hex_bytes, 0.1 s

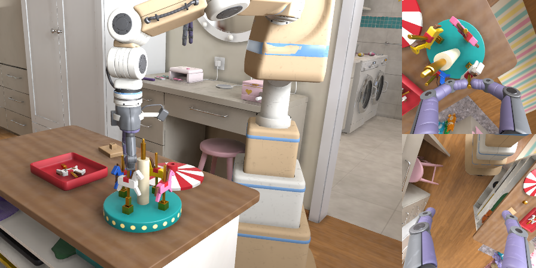R -50 84 1526, 0 100 0, -14 0 -99, 126, tips 0 -74 146, 0 74 147. L -146 327 765, 0 100 0, 30 0 -95, 3, tips 0 10 129, 0 -9 130. Base. Camera 1177, 2 30 95, 100 -5 0

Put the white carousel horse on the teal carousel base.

8008008008008008000008008008008008008007FE80280D800800800FFF800800800800800800800800800
